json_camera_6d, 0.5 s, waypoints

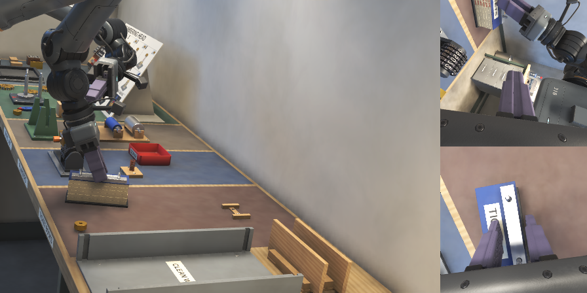R -265 57 1475, 26 91 33, 15 30 -94, 34. L -316 -122 1648, -23 56 -80, 7 -81 -59, 0. Base. Camera 577, 15 -95 -28
{"right": {"position": [-0.265, 0.057, 1.475], "rotation": [0.952, -0.299, 0.062, 0.155, 0.297, -0.942], "gripper": 0.034}, "left": {"position": [-0.316, -0.122, 1.648], "rotation": [0.971, 0.192, -0.141, 0.075, -0.807, -0.586], "gripper": 0.000}, "base": [0.000, 0.000, 0.000]}

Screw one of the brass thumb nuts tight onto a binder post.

{"right": {"position": [-0.258, 0.039, 1.464], "rotation": [0.950, -0.298, 0.091, 0.181, 0.291, -0.939], "gripper": 0.034}, "left": {"position": [-0.316, -0.122, 1.648], "rotation": [0.971, 0.192, -0.141, 0.075, -0.807, -0.586], "gripper": 0.000}, "base": [0.000, 0.000, 0.000]}
